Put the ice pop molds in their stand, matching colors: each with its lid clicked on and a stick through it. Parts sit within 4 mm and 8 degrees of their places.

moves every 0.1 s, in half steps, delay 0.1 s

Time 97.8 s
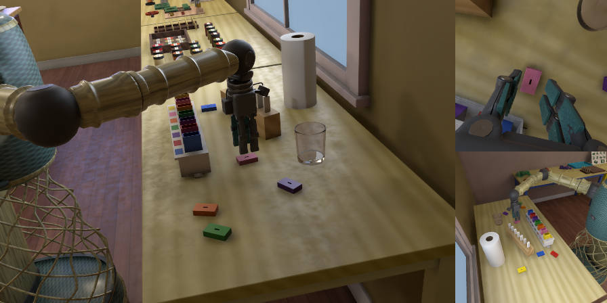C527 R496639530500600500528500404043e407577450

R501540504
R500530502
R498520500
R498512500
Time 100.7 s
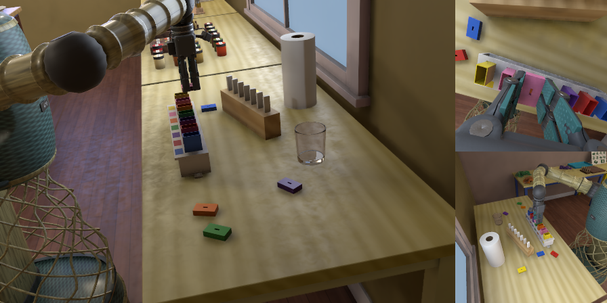C527 R456610587500600500518500402030e419557473

R461522554502504501500
R478528530
R494522510
R498510500500500500500
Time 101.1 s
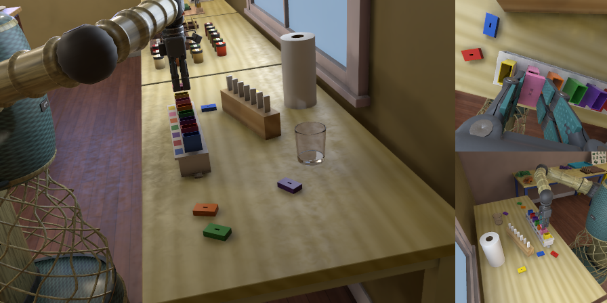C527 R450614595500600500516501401030e422557478

R500504502
hold
R500500500
hold
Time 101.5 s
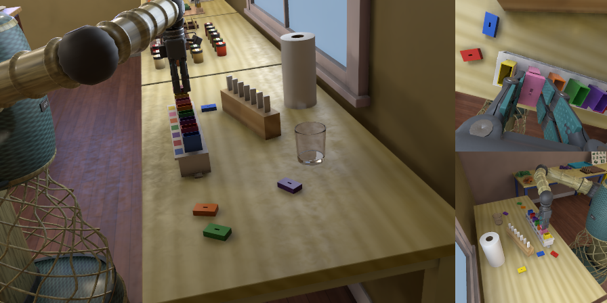C527 R450615595500600500516500401030e422558478

hold
R497518495511500495500
R494534491523500493500
R495532489519500493500
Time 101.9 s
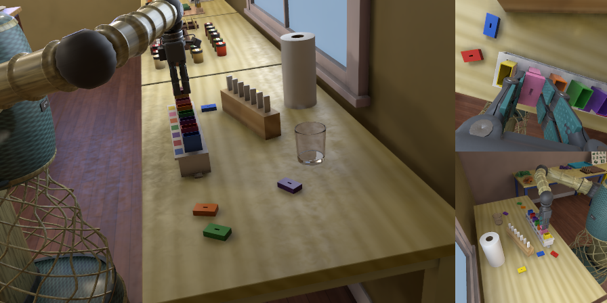C527 R450618595502600506516505401030e421559476

R499520494512500497500
R499510504
R501502506
R505500505
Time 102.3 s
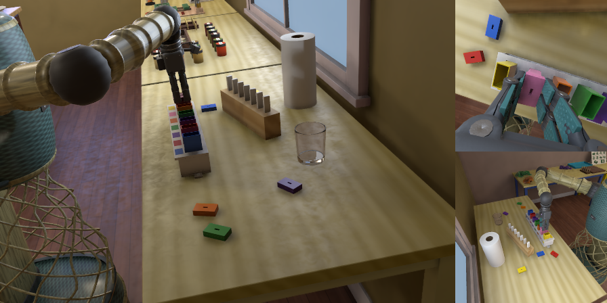C527 R450621594504599513516513402030e419565470

R506500507
R503502505
R500504502496500501500
R498508500484500504500
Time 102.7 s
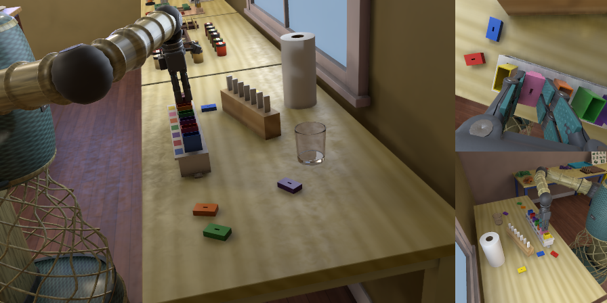C527 R451622595504599512516512402030e420564471

R499510502475500508500e524486548
R499506504481500507500
hold
hold
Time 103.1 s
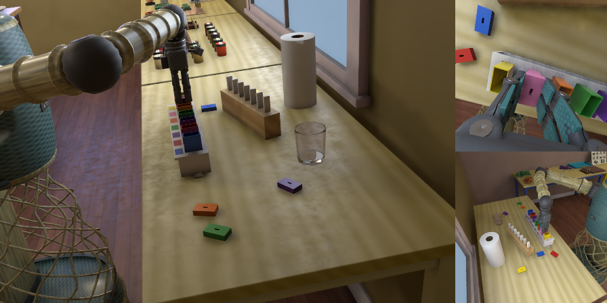C527 R450623595500600500516500401030e423562478

R500510498
R500516502500500502500
R500522502
R500524498
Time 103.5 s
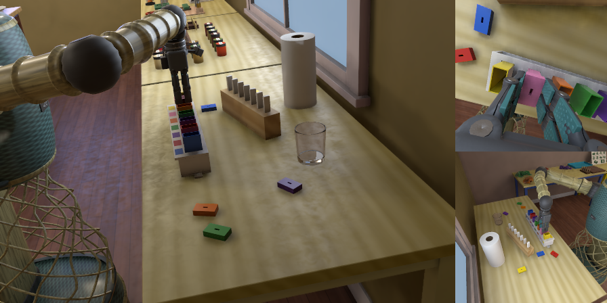C527 R450624595500600500516500401030e423562478

hold
R500522500
R500514500
R500504500
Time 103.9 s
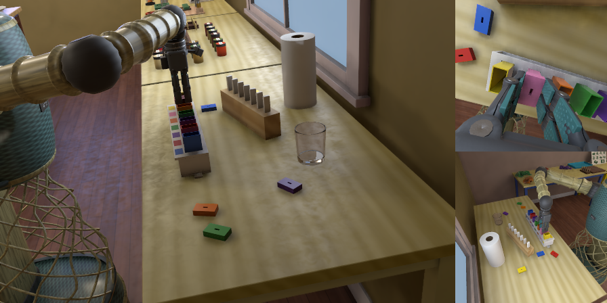C527 R450623595500600500516500401030e423562478

R500502500
hold
hold
R500502500500500502514
hold
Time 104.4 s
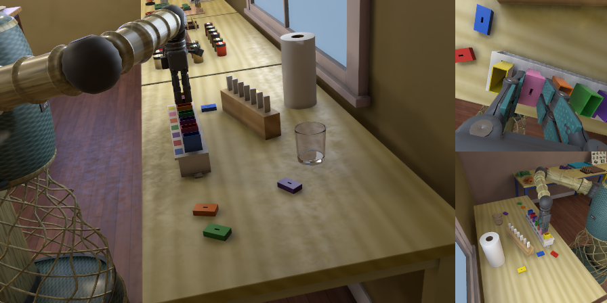C527 R450623595499600501516501401030e423562478

hold
hold
hold
hold
R500486500
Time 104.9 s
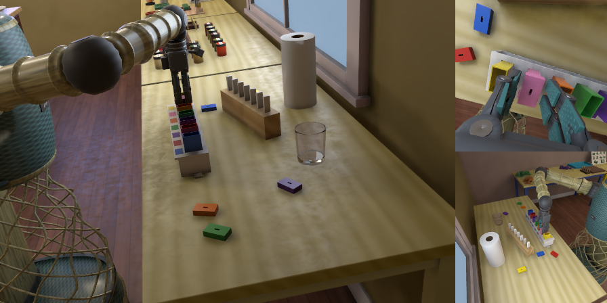C527 R450624595498600501516501401044e423563478

R501470504
R507450521
R515442539498502499500
R525456564
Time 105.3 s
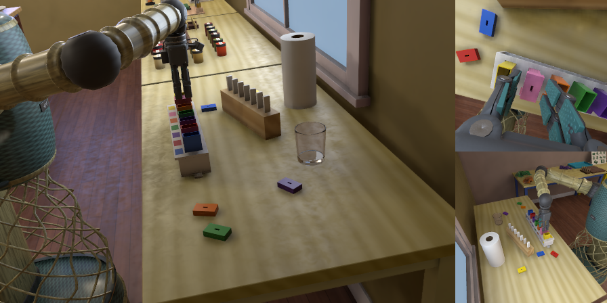C527 R451618596498600501516501401044e423559480

R531478581500502500500e531490581
R537504588500504500500e534506584
R537524586500504498500
R531540581
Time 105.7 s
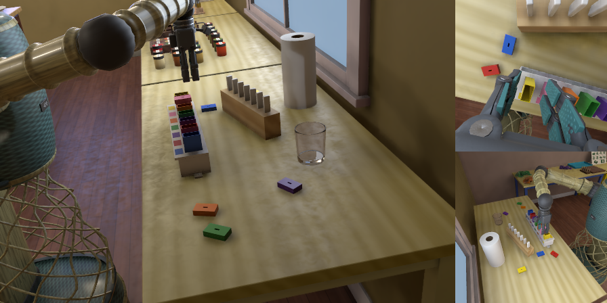C527 R459613615498600500513500401044e431557501

R528554574501502498500
R525570562
R520578549
R512576532
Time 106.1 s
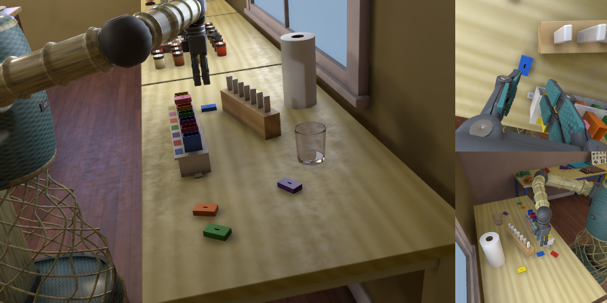C527 R464623629499600500512500401044e435561513

R506566517
R503546503
R500526500
R498510499500502498500
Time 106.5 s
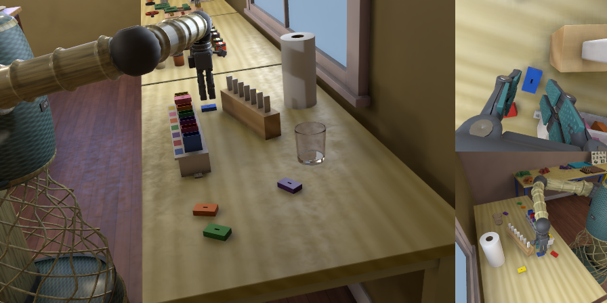C527 R467637633499600500512500401044e437568518

hold
R500500500
hold
hold
hold
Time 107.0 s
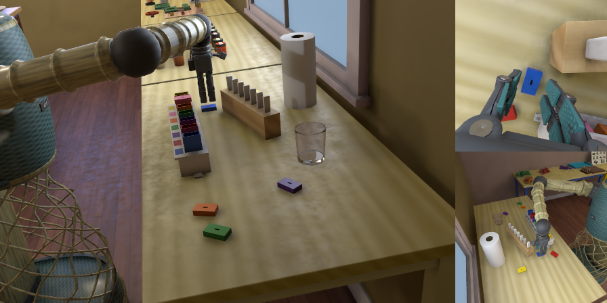C527 R466639633500600500511500401044e437568518

R500518500
R501536498502500500500
R501538498
R500528500e503524495
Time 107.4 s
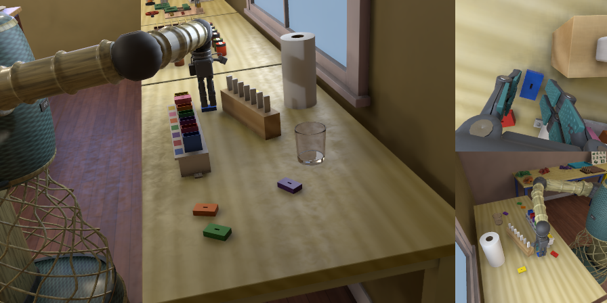C527 R467644633500600500511500401044e438570517

R499520502e502516500
R500514500e500506502
Re500502502
hold
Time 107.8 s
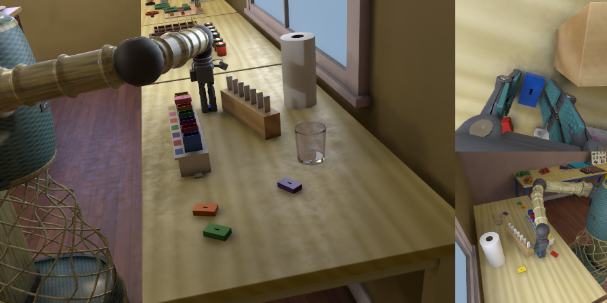C527 R467648633500600500511500401044e438574517

R500498500500500500480
hold
hold
hold
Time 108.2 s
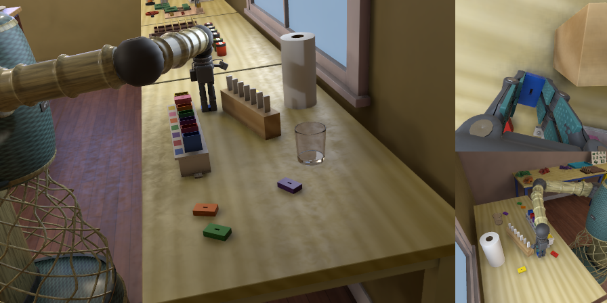C527 R467648633500600500511500401030e438574517

R499500502
hold
R500500500500500500490
hold
hold
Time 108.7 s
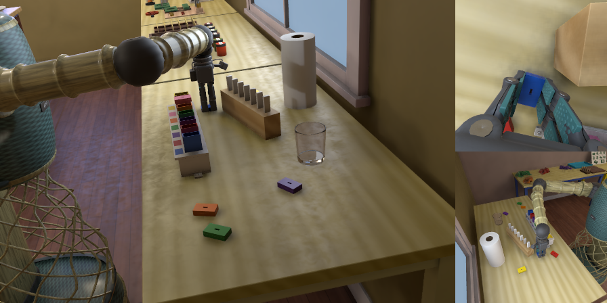C527 R467648633500600501511500401030e438574517

hold
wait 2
R500484500
R500464498
R500436490
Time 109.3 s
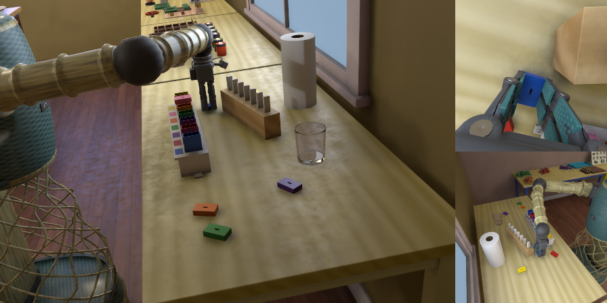C527 R467645633500600501511501401030e438573517

R499418480
R497410462
R496414448
R496424431500498500500e479470435
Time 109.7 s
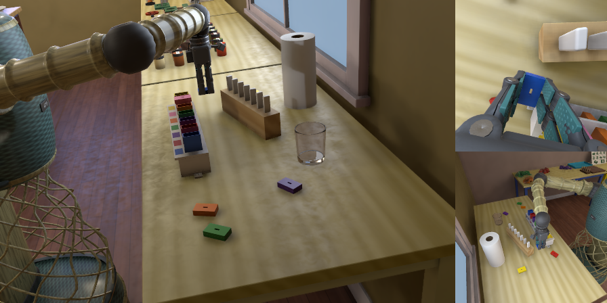C527 R466625625501600501511501401030e434562509

R498434420
R495448411499498502500
R494456405
R495464402
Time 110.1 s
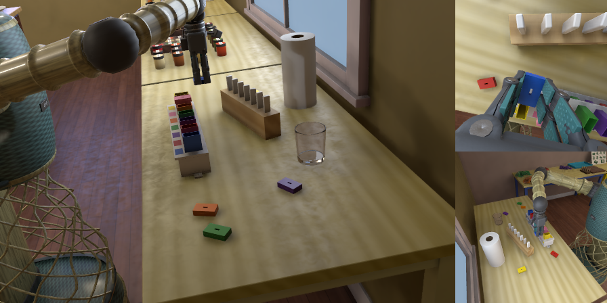C527 R465614609501600501513501401030e430558496

R495470400
R496478396e459506413
R496482396500498500500
R494488397
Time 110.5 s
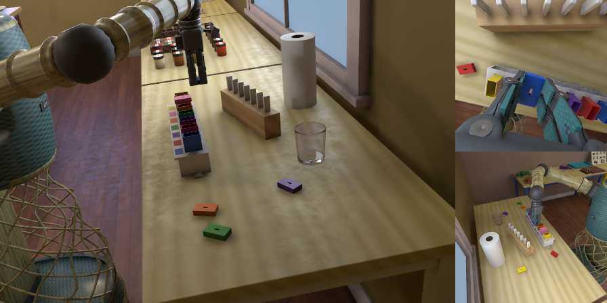C527 R464608586501600501513501401030e421556477

R494490397
R494496397
R496500396499498502500
R494504397e447522430
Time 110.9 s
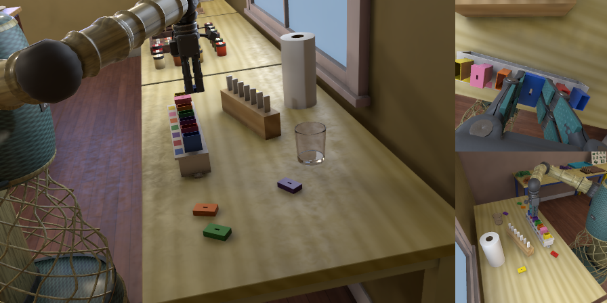C527 R463606560500600501514501401030e406559454

R494506397e442526429
R495512399e442524436
R495516400498498500500e440524438
R496524413
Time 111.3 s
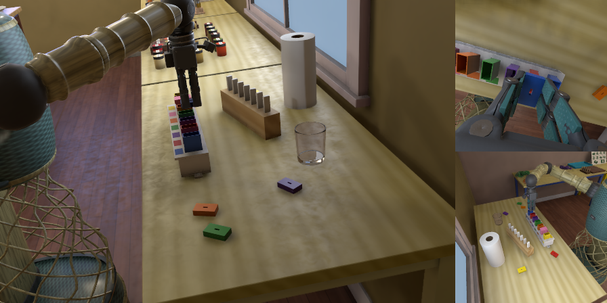C527 R462608540500600501515501401030e396563442

R496528431
R497526462
R499518486
R500510500
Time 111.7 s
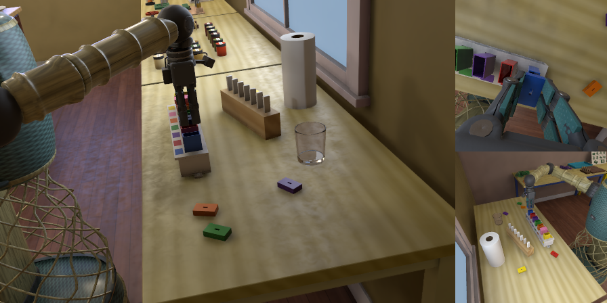C527 R461614527500600501515501401030e387568433

hold
hold
hold
R497518497511500495500
R494534491522500491500
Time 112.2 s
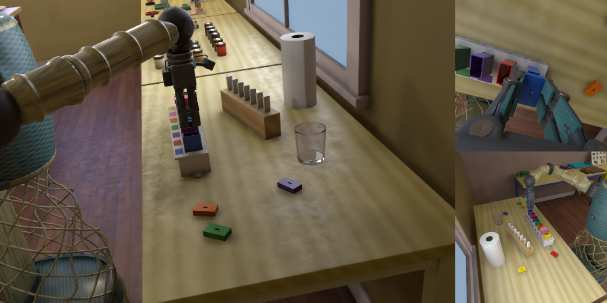C527 R461615527500600500515500401030e387568433

R494532491520500491500
R498520499511498495500
R501510506
hold
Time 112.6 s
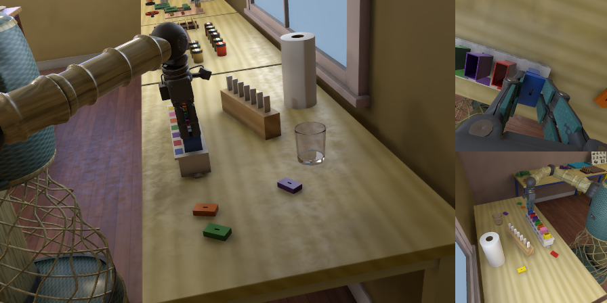C527 R461621525505599513516512402030e380574427

R503500505500502500500
R505502505
R503504505
R501504504496500501500
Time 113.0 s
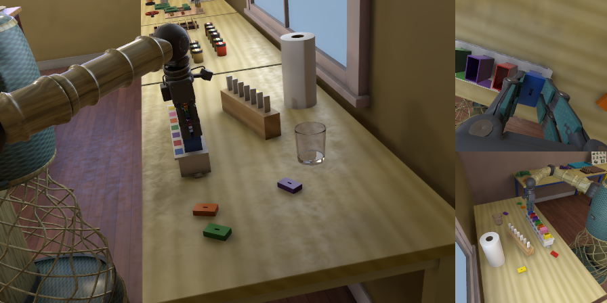C527 R461622527505599513516512402030e381574428

R499506502485500506500
R498508500476500510500
R500506502481500507500
hold
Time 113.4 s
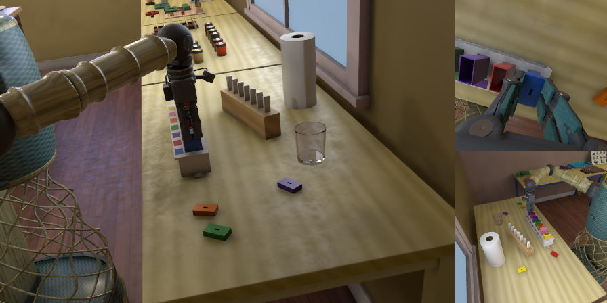C527 R461623527501600504515504401030e385572431

hold
hold
hold
R499510504
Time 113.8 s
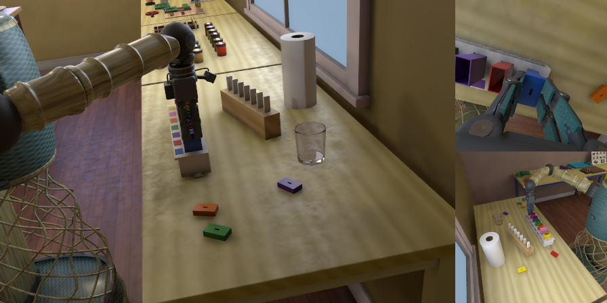C527 R461623527501600501515501401030e387571433

R499516502e502512500
R500520500e502516500
R500524500500500502500
hold
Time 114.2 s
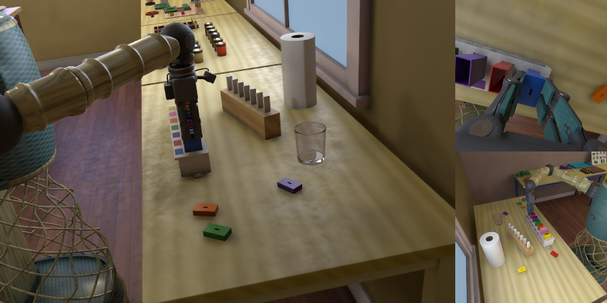C527 R461623527501600500515500401030e387572433

hold
R500514500
R500504500
R500502500
hold
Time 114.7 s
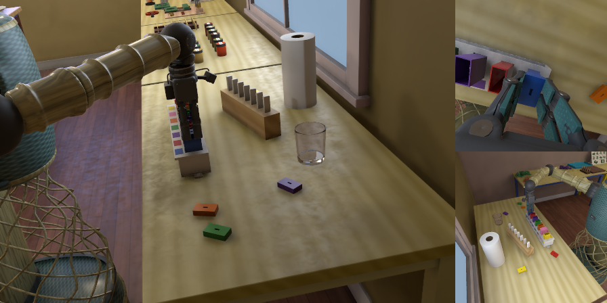C527 R461623527500600500515500401030e387572433

hold
R499502502500500500514
hold
hold
hold
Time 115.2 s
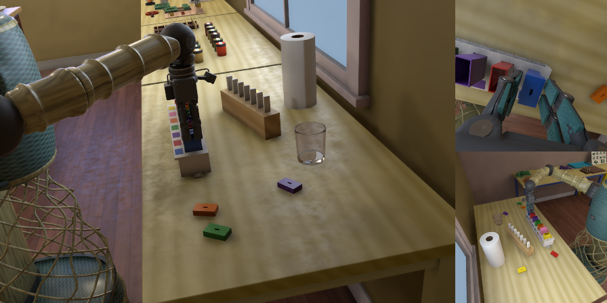C527 R461624527500600501515500401045e387572433

R500498500
hold
hold
hold
R500484502
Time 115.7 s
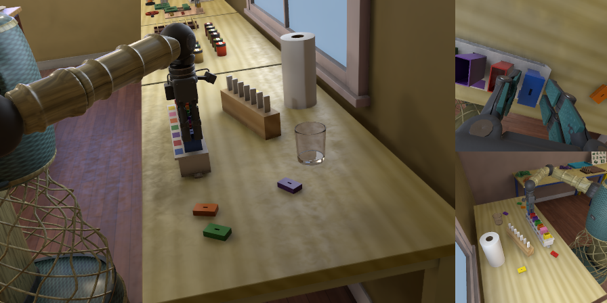C527 R461624527500600501515501401044e387572433

R501468496
R503454470500506500500
R507450443500512500500
R511468417500518500500
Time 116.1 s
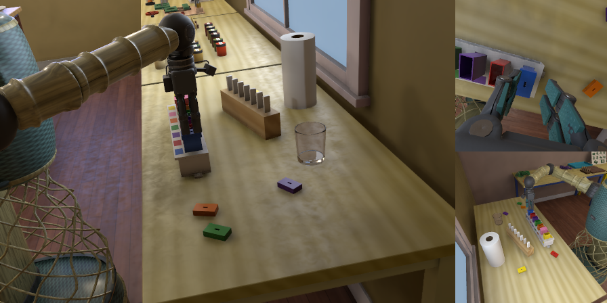C527 R462615520500600501511501401044e383569430

R514492402500520500500
R515512400498520500500e456520469
R514524402498522500500e458528471
R512536405498522500500
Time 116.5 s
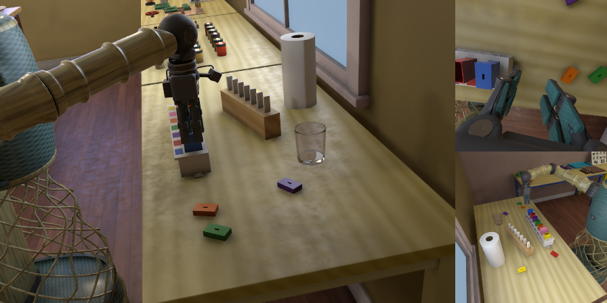C527 R465616499500600501495501400044e373573423

R511544407498520500500
R511552415500518500500
R511560423500516498500
R509566442498512499500
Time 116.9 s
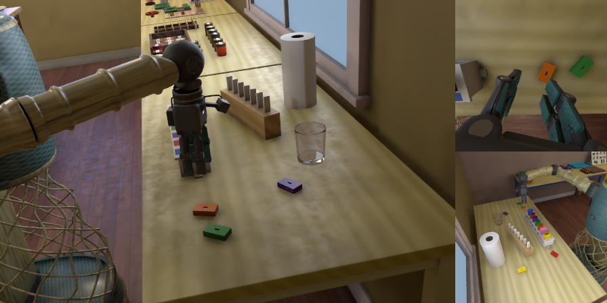C527 R468626481500600501482501402044e366577420

R506564464498508500500
R502546483
R499524496
R499508502500500498500
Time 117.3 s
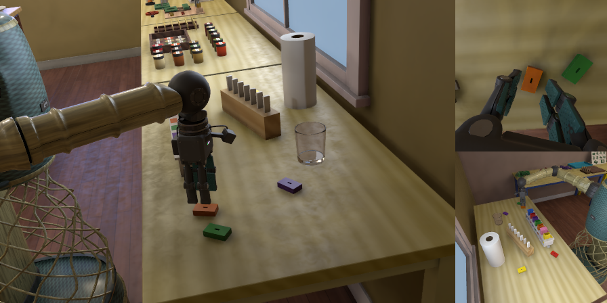C527 R469638473499600500477500403044e363581418

hold
hold
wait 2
R502518501
R506534501
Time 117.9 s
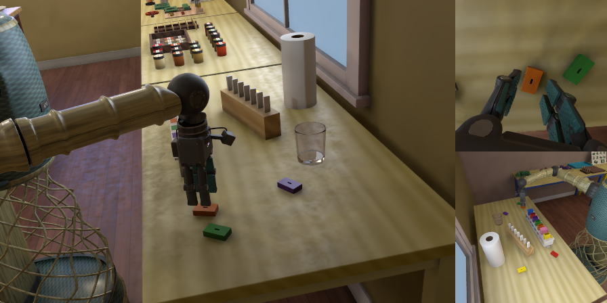C527 R469639474500600500477500403044e363581417

R506536499
R502528500
R499518502
R499512502e498508499
